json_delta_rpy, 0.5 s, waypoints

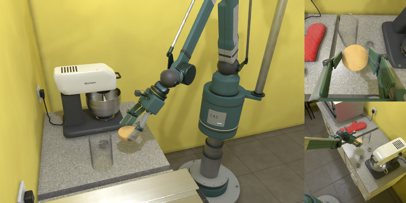R 810 -292 1017, 44 -44 -78, -71 -70 -1, 98. Camera 1607 200 1680, -79 -38 -48, -44 90 3

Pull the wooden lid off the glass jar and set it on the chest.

{"arm": {"position": {"x": -4.7, "y": 2.7, "z": -93.9}, "rotation": {"roll": 0.9, "pitch": 1.3, "yaw": -0.2}, "grip": 0.54}}
